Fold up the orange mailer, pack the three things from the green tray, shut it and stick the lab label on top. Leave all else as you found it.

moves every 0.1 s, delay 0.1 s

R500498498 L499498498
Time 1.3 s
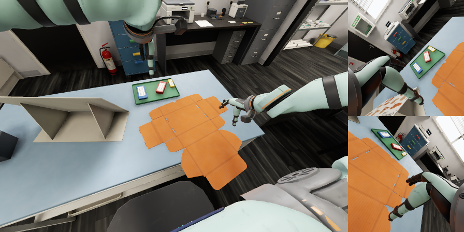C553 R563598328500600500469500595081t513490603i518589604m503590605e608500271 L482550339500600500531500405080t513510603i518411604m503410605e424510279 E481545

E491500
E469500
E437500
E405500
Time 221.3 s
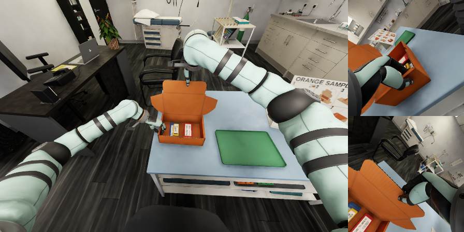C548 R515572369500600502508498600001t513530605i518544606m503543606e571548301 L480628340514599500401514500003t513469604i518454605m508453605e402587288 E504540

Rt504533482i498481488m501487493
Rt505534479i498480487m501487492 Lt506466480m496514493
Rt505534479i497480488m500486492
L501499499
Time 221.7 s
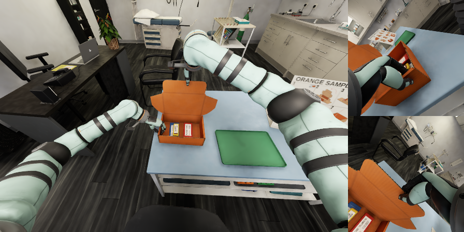C548 R515572369500600502508498600000t513533603i518542604m503542605e571548301 L480628339514599500401514500003t513470604i518454605m508453605e402587288 E504540

Rt505533480 L501501499
Rm501485491
hold
Lt507465480i498523487m496515492
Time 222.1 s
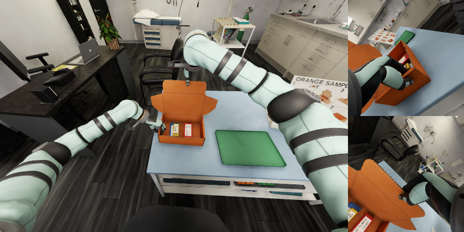C548 R515572369500600502508498600000t513533603i517542604m503542605e571548301 L480628340514599500401514500003t513470604i518454605m507453605e402587288 E504540

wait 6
R501497498
hold
R501497499
hold
hold
R500498492506501500500 Lt508465479m497515491
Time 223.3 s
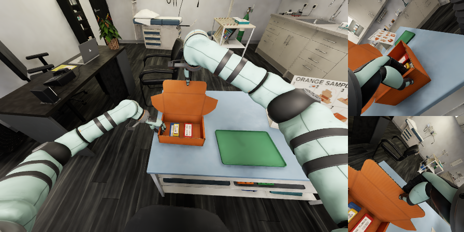C548 R515572369500600502508498600000t513533603i517542604m503542605e571548301 L480628340514599500401514500003t513470604i518454605m507453605e402587288 E504540

R500499486511501499500
R500500481515500499500
R499501479517500499500
R499501478518500498500
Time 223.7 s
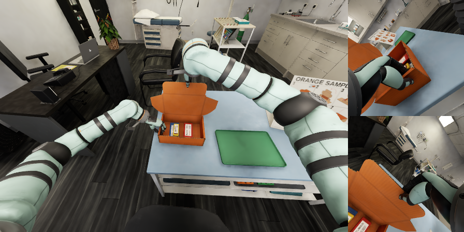C548 R515572364501598520509480598000t513533603i517542604m503542605e579552299 L480628340514599500401514500003t514470604i518454605m506453605e402587288 E504540

R499502478518500498500
R499503480518500498500
R499503482518500499500m501484490
R500504486519500499500
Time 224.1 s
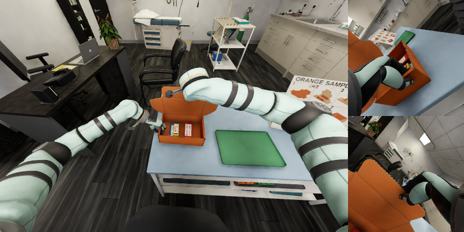C548 R514573356504588547507453588000t513533603i517543604m503542606e583558297 L480628340514599500401514500003t514470604i518454605m506453605e403587288 E504540

R500504492519500498500
R501503501516500498500
R501503509512500499500
R502504515509501499500t505531481m501483488
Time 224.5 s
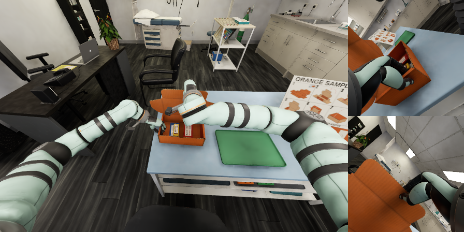C548 R514574355505573568506431572000t513534603i517544605m504543606e584563296 L480628340514599500401514500003t514470604i518454605m506453605e403587289 E504540

R502507517508501499500
R502511516508500499500t505529483m501482488
R502516515509500499500i498476486e498503500
R502522512510500499500t505529482m501484491e496508500
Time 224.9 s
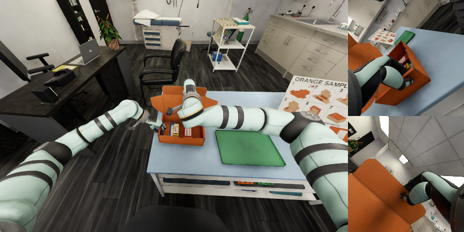C547 R514575362507562578506422562000t513537602i517545605m503545606e583564297 L480628341514599500401514500003t513470604i518454605m506453605e403587289 E504540

R501524508510500499500
R501524505509500499500
R501522502509500499500t505531480i498478487
R500520501508500499500
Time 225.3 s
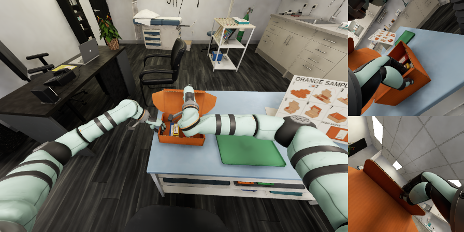C548 R515583364507549587504413549000t513534603i518543605m504544606e582570295 L480628340514599500401514500003t514470604i518454605m506453605e402587289 E504540

R500516501506500499500t506534478m501485492
R500511500
R501506501t504526486i499485492m501488494
R501504501t501510497i500495498m501495498
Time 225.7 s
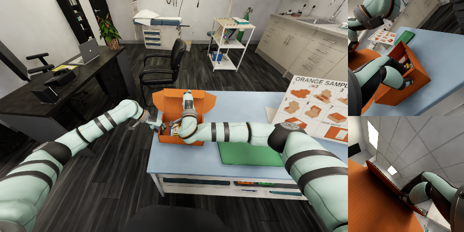C547 R515588365508540591503409540000t512533603i517543604m503545606e580573295 L480628340514599500401514500003t514470604i518454605m506453605e403587289 E504540

R501502501t500499500i500501500m502499500
R502500501t501499500m503500500 Lt509465479m498516491
R501498501t500499499i500501499m501501499e499495502
R500495499t500499499i500502499m500502499
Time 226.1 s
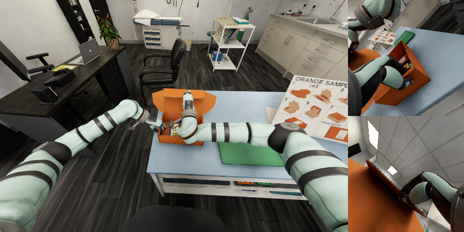C548 R515588364507541591503409541003t513530604i517545605m504546607e581572295 L480628340514599500401514500003t514470604i518454605m505453605e402587289 E504540

R501492496t500495500i500506500m500507499 Li497522487m499514492
R501490494t500489501i500514501m500513499
R501489492t500491501i500515501m500515499
R500488491i500510501m500508500
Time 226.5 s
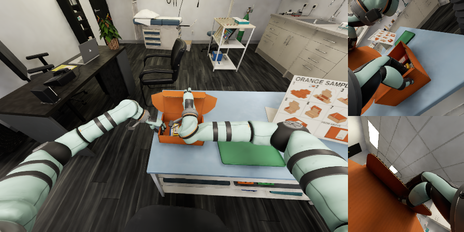C548 R514584362508542590503409542018t513524604i517554605m504555605e582572294 L480628340514599500401514500003t514470604i519454605m506453605e402587289 E504540

R501488492499500500500i500502500m500502500 Lt507473487i497517492m498513493
R505488493495499502500i500498500m500498500e509491500 Lt502490497i499506498m499504498
R511489492490498504500e517486498 Lt500501500i500499500m501500500
R517486490483496506500e527481494 Lt500501500i500499500m504499500
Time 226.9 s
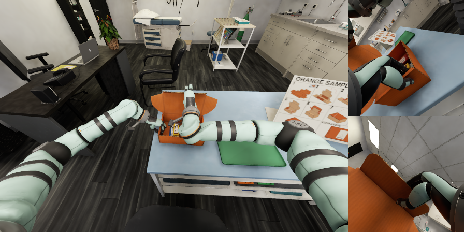C548 R516580359505548588505412547026t513520604i517559605m504560605e587568294 L480628340514599500401514500005t514471604i519454605m503452605e403587289 E504540

R522481488478494508500e534474490 L500499499t500502500i500498500m501499500
R524480486476493509500e537469486 L500494498t500502500i500498500m501498500
R524481485476493509500e536466483 L500487498t500505500i500494500m501494500
R524482486476494509500e532465481 L500481499t500509500i499489500m500489500
